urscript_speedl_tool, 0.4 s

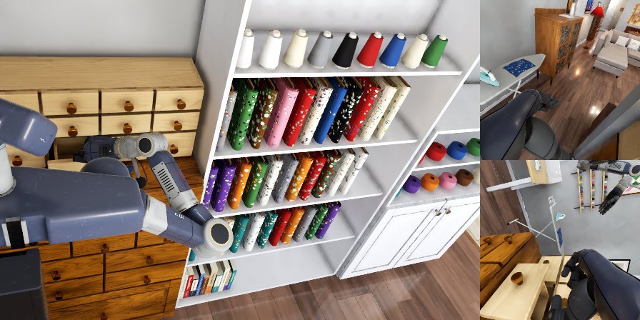R -237 992 966, -39 73 57, -89 -13 -44, 20, tips 17 23 106, 17 71 108, 6 44 74, -10 40 66, -21 39 60. L -795 797 777, 34 73 60, 91 -9 -41, 96, tips 15 12 123, 21 -106 124, 4 -106 125, -13 -107 122, -28 -104 102. Camera 2270, 15 68 72, 98 -21 0

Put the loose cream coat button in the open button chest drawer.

speedl(in_tool([0.004, -0.002, -0.004, 0.00, 0.00, 0.00]), a=5) # right
rq_move(203) # right
set_thumb([0.000, 0.000, 0.000]) # right
set_index([0.000, 0.000, 0.000]) # right
set_middle([0.000, 0.000, 0.000]) # right
set_ring([0.000, 0.000, 0.000]) # right
set_little([0.000, 0.000, 0.000]) # right
speedl(in_tool([-0.001, 0.002, -0.001, 0.00, 0.00, 0.00]), a=5) # left
rq_move(0) # left
set_thumb([0.000, 0.000, 0.000]) # left
set_index([0.000, 0.000, 0.000]) # left
set_middle([0.000, 0.000, 0.000]) # left
set_ring([0.000, 0.000, 0.000]) # left
set_little([0.000, 0.000, 0.000]) # left
